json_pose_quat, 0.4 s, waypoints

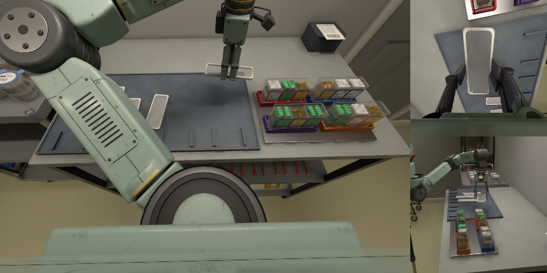R 639 -81 123, 0 1 -100, -99 16 0, 51. Base. Head -1 60. Camera 223 -1 433, 50 -1 -87, -2 -100 0
{"arm": {"position": [0.639, -0.081, 0.123], "rotation": [0.002, -0.647, 0.762, 0.001], "gripper": 0.051}, "base": [0.000, 0.000, 0.000], "head": [-0.019, 1.046]}

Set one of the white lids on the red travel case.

{"arm": {"position": [0.618, -0.205, 0.133], "rotation": [0.001, -0.694, 0.720, 0.001], "gripper": 0.049}}
